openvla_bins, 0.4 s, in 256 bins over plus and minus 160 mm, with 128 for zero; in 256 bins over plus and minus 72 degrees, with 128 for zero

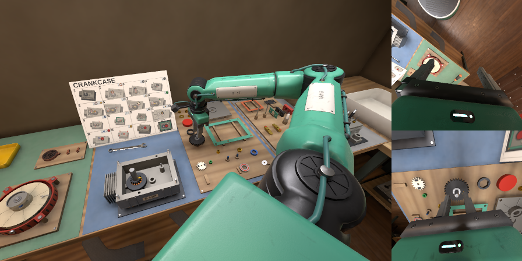R 8 7 754, 0 74 68, -40 -62 68, 32. L -518 157 77, 0 74 67, -66 51 -56, 110. Base. Head -49 42. Camera 597, 0 -74 -68

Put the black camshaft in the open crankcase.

127 140 137 128 134 133 75 128 128 128 128 128 128 255 128 128 128 128 128
